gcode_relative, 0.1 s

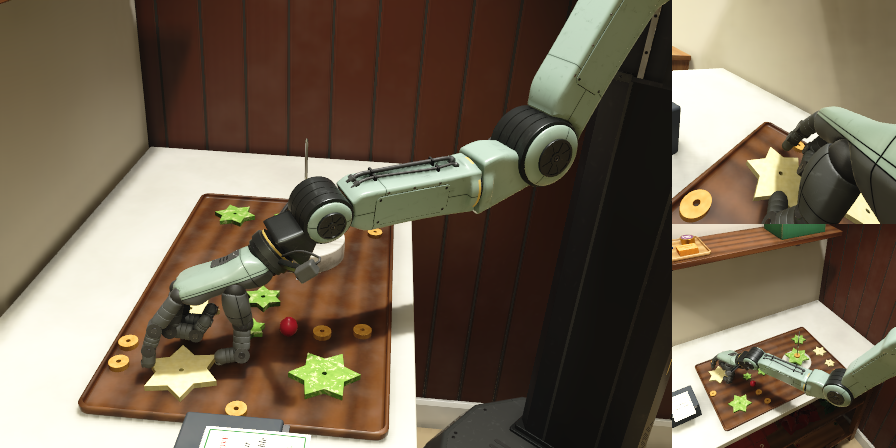R 735 -236 29, 32 6 -95, 72 -67 20, 42, tips 22 22 128, 27 114 150, 8 52 90, -13 48 79. Base. Camera 1125 385 624, -64 -61 -47, -70 71 4

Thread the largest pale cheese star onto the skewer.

G91 G1 X0.7 Y-1.2 Z-2.9 A-0.3 B-0.1 C0.0 S42.3
